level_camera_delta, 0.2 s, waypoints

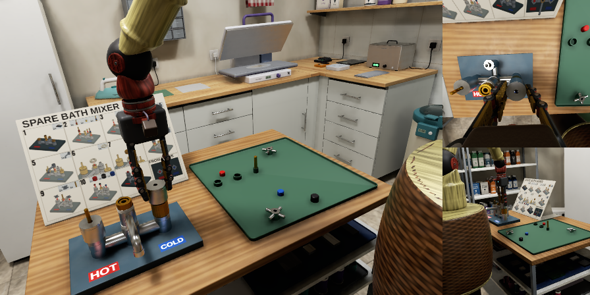R -176 341 550, 0 100 0, 89 0 46, 44. Base. Camera 486, -3 42 91, 100 7 0

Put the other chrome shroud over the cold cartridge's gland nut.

R500502500500500500487 B500500500
